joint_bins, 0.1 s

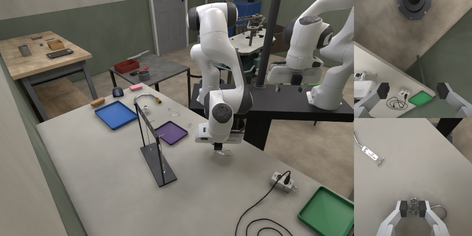R joints -5 29 9 113 -4 64 5, 577 -320 34, -43 -2 -90, -4 100 0, 19. L joints 43 -2 3 127 0 55 46, 420 -15 235, 0 0 -100, 0 100 0, 80. Camera 1284 -354 696, -79 -16 -59, -15 99 -6

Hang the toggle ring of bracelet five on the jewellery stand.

128 130 128 128 128 126 128 60 128 128 128 128 128 128 128 255
